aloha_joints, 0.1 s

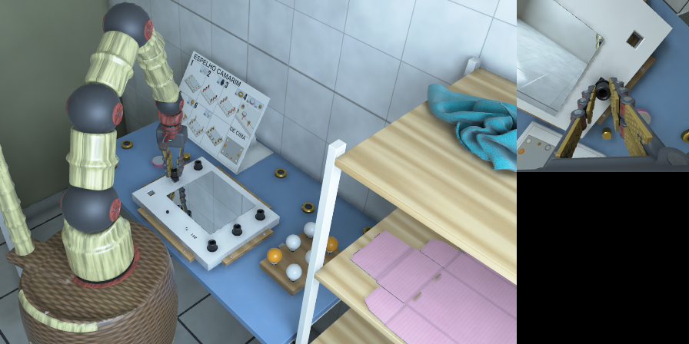R joints -10 24 30 100 1 26 -4, 544 96 78, 1 0 -100, -24 97 0, 23. Torso joints 296. Base. Camera -645 -665 1307, 70 27 -66, 40 -92 5
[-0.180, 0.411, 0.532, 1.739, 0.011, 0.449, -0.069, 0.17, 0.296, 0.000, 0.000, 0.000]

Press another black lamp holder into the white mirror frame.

[-0.180, 0.415, 0.536, 1.738, 0.011, 0.440, -0.069, 0.11, 0.296, 0.000, 0.000, 0.000]
